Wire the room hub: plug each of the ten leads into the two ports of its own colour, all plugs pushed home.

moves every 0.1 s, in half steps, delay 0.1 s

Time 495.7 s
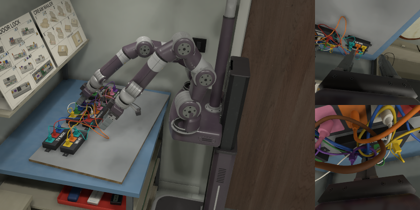C531 R404750667445582516471499404005e489660663 L449719576443582506489500401069e528622576

R505522504500500494500
R505520504
hold
hold
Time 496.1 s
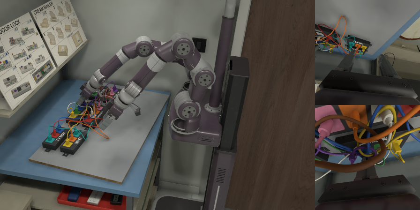C531 R404750667445582516471500404005e489659663 L448719576443582506489500401069e528622576

R503510503501500498513
R503498500500500500500
R510486498
R520470496
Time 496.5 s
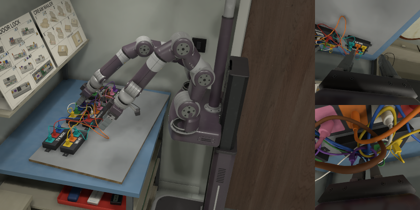C531 R404750667445582516471500404018e490659663 L448720577443582506489500401069e528622576

R540444490
R557422485
R572424498
R581436516501500498540
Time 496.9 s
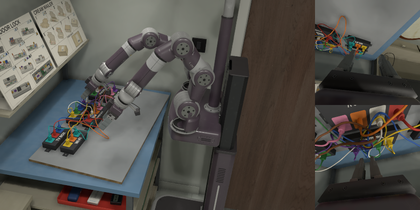C531 R413737665445582516471499404018e497647662 L448719576443582506489500401069e529621576

R587454537501500498540
R591470554500500497537
R592480562
R590484564
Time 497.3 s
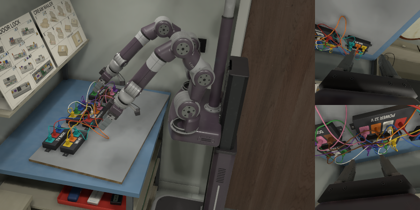C531 R431727674445582516471500404070e513633666 L448719577443582506489500401069e528621576

R590484564
R593484563
R593486563
R590486564501500498500
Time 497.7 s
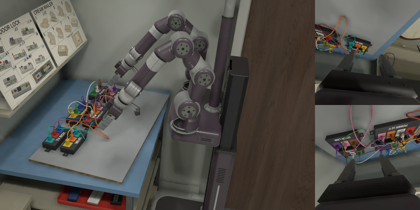C531 R451724688445582516472499404070e529626672 L448719577443582506489500401069e528621576

R590486564
R587486561
R571488550
R550492534e520482504
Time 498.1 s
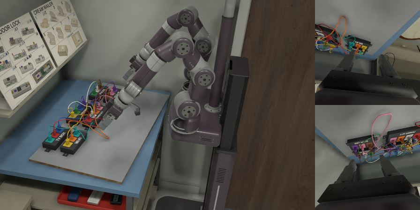C531 R469720701445582515472499404070e543621675 L448719577443582506489500401069e528621576

R526496519e507488504
R509500508e502496501
hold
hold
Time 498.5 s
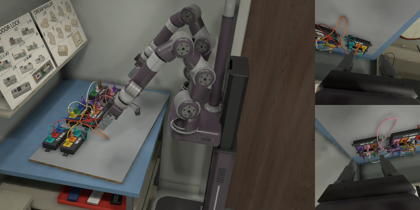C531 R474720705445582516472499404070e546619676 L448719577443582506489500401069e528621576

hold
hold
hold
hold
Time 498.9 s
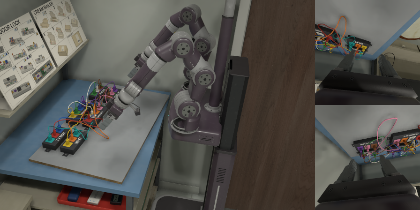C531 R474720705445582516472499404070e546619676 L448719577443582506489500401069e528621576

hold
hold
hold
hold
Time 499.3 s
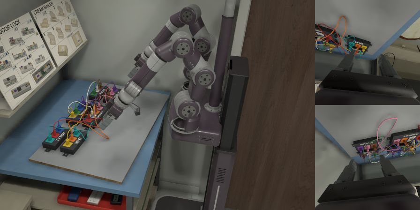C531 R474720705445582516472499404070e546619676 L448719577443582506489500401069e528621576

done
